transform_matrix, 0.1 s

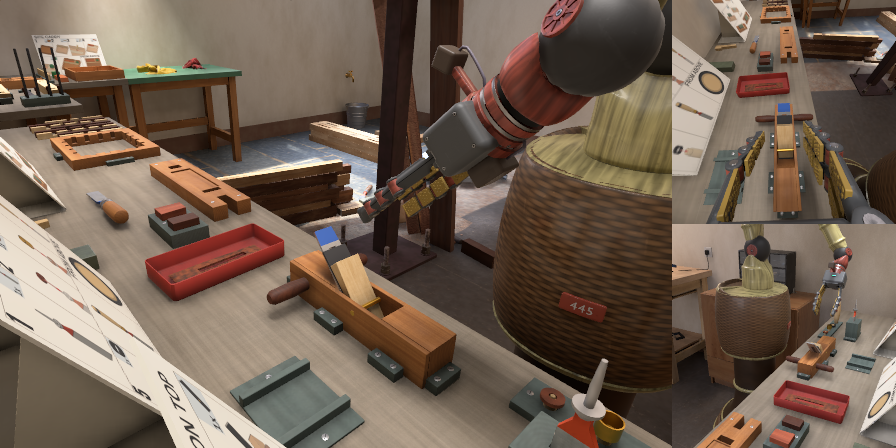R 409 -214 997, -13 -69 -71, -98 18 0, 62. Camera 852 52 1209, -70 -57 -43, -63 78 2
matrix: -0.129 -0.983 -0.129 0.409 -0.702 0.182 -0.689 -0.214 0.701 0.001 -0.713 0.997; gripper: 0.062

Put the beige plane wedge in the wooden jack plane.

done
